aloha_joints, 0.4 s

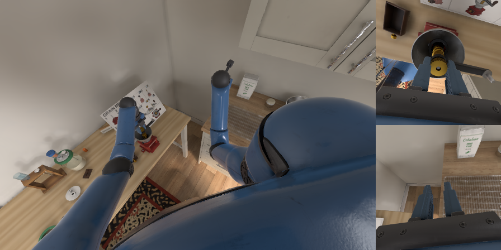R joints 25 25 120 -19 -96 -167, 562 -539 414, 49 -59 -64, -76 -65 0, 23. L joints -21 45 55 1 -99 -127, 653 -25 204, 0 0 -100, 52 -85 0, 30. Torso joints 814. Base. Camera 110 -64 893, 51 -28 -82, -49 -87 -1
[-0.374, 0.789, 0.963, 0.012, -1.736, -2.217, 0.31, 0.442, 0.431, 2.101, -0.334, -1.682, -2.907, 0.25, 0.814, 0.000, 0.000, 0.000]

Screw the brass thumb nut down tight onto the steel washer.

[-0.374, 0.790, 0.961, 0.011, -1.737, -2.291, 0.21, 0.444, 0.430, 2.104, -0.333, -1.682, -2.908, 0.25, 0.814, 0.000, 0.000, 0.000]
